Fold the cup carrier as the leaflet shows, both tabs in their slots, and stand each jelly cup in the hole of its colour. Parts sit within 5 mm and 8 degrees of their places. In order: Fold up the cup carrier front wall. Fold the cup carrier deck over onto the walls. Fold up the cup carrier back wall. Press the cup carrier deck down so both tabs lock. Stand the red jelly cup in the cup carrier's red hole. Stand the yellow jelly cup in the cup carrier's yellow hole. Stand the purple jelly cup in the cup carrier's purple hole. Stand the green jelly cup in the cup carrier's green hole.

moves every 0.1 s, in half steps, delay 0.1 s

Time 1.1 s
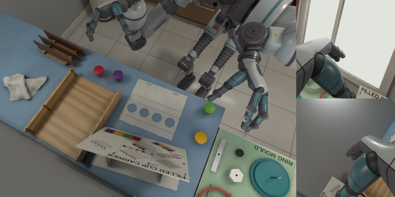C566 R466641381510517402401496489119t521486652i530630654m506630655e481746465 L565637301441552438454542578119t521513652i530370654m506370654e692606325

hold
R500494500e505496493 L500494500
R501480502e511486482 L501480502e501484502
R503462503e519472476 L503464503e503468503
R503450503e518458474 L503450503e505456506
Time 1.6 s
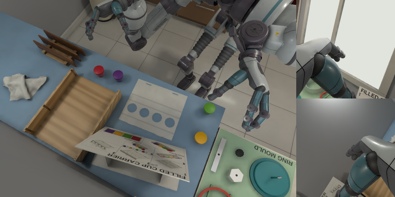C566 R466638381510517402401496489119t521486652i530630654m506630655e483743462 L565633301441552438454542578119t521513652i530370654m506370654e692603326

R501440502e512448471 L501440502498500501500e505450509
R500444500500500500500e512450474 L500444500e504452507
R499450498e513454481 L499450498e502452506
R499456498e515460487 L499456498e502454506
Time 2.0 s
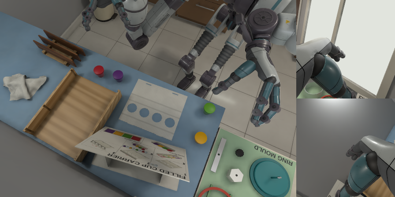C566 R466626381510517402401496489119t521486652i530630654m506630655e486733457 L565622301441551437454542578119t521513652i530370654m506370654e693593327

R499456498e514458485 L500454500e502454506
R500458500e515460484 L500456500e501456504
R499464498e521464485 L499462498e500458503
R499476498e529476491 L499476498502500499500e497462500
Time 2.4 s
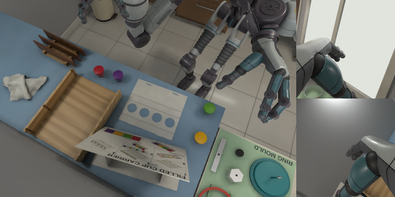C566 R466617381510517402401496489119t521486652i530630654m506630655e489725453 L565613301441551437454542578119t521513652i530370654m506370654e693584328

Re525490492 L499492498
R499502498 L499502498
hold
hold
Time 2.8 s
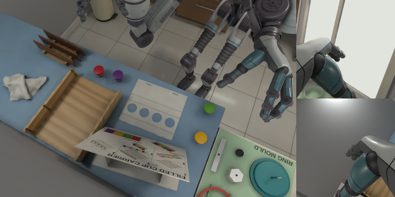C566 R466617381510517402401496489119t521486652i530630654m506630655e492724453 L565612300442552438454542578119t521513652i530370654m506370654e692581328

hold
hold
Lt509495502i500496498m500499500
R500498500 Lt546468501i502482492m500489498
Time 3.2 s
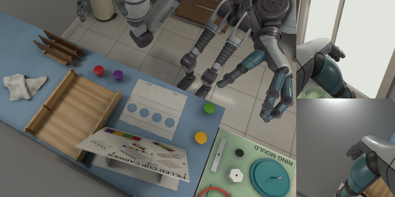C566 R466617381510517402401496489119t521486652i530630654m506630655e492724453 L565612300441552438454542578119t524513652i530370653m506370655e693581328

Lt571431484i504471484m500472494
Lt560402459i506466476m500458485
Lt511397443i506470473m501457476
Lt477426456i504480481m501478485
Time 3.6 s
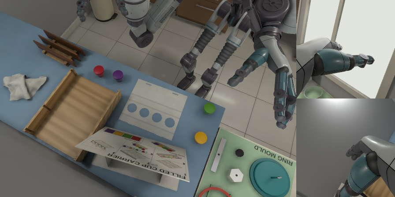C566 R466616381510517402401496489119t521486652i530630654m506630655e492724453 L565612300441552438454542578061t601410615i536334632m506324639e693581328

Lt477466479i501493493m500488489
Lt488491496i498501501m500497497
Lt496510509i491530523m499528518
Lt491527515i488571532m499593520
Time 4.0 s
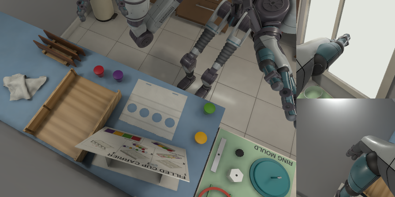C566 R466616381510517402401496489119t521486652i530630654m506630655e492724453 L565612300441552438454542578029t576378597i533336634m506322637e693582328

Lt478543513i493596522m502621476
Lt463552499i498577505m503587445
Lt467542493m503534453
hold
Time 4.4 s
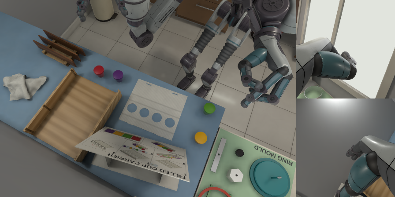C566 R466616381510517402401496489119t521486652i530630654m506630655e492724453 L565612300441552438454542578000t543434607i525438654m508444602e693581328

Li500502499m500502492
Lt491503496m500501494
Ri499500500m500498500 Lt497500496
Ri497500500m500476498 Lt497499496i500500499
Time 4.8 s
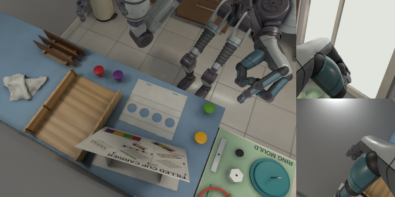C566 R466616381510517402401496489119t521486652i530630654m506630654e492724453 L565612300441552438454542578000t532448604i526441653m508446593e693581328

Ri494500500m500446482 Lt499498497
Ri493500499m502435454 Lt499498497
Rm503455449
Rm502482465 Lt499497497
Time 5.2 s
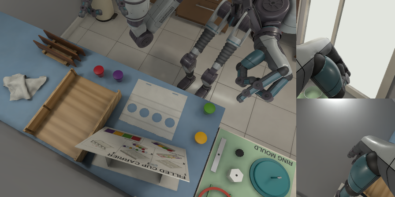C566 R466616381510517402401496489086t521486652i522626654m508559611e492724453 L565612300441552438454542578000t530448602i526442653m508446593e693581328

Rm501495487
Rm500498492
Ri500499500
R502514490507496505500t500503501i500496501m500500496 L497516503502498493500
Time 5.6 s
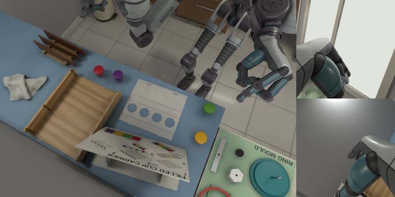C566 R466616381510517402401496489082t521486652i522624655m508554594e492724453 L565612300441552438454542578000t529447601i526441653m508446593e693581328

R506536476513488512500t500507501i500494500 L491544505504496483500
R507568459520480520500t500510501i499494499 L478580511508498472500
R511594446524474525500t500510501i500493499 L463610516511504464500
R516610433529468528500t500510500i500492499 L453628522513512460500
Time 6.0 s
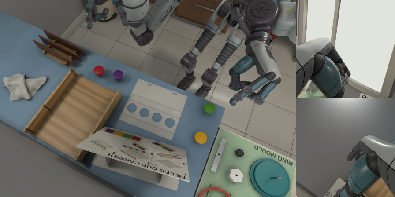C566 R468626375517528405403488479069t522495653i522615655m508554593e492726458 L563623302450561439459545579000t529447601i526441653m508446593e687578327

R520616428532466531500t500510500i500491500 L446636526514520461500
R521616426533464535500t500510499i500490495 L441638530513530463500
R523616425534460537500t500509499i501490490 L434636533511538464500
R521614424535458538500t500509493i502491485 L429630537507546468500
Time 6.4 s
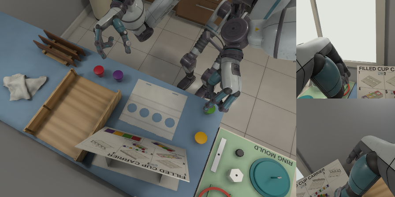C566 R473653359529557423418473449047t522510653i522599649m508554593e491731472 L550655309461580454489546588000t529447601i526441653m508446593e664576321

R521614424537458540500t501511486i501495490 L426626537502552472500
R521616424537456540500t502510483i501497492 L426622537496554477500
R526616423537456540500t501505489i501497495e469466485 L426618537493556482500
R526616423535456538500t500502497i500500499 L426616540488556486500e420546474
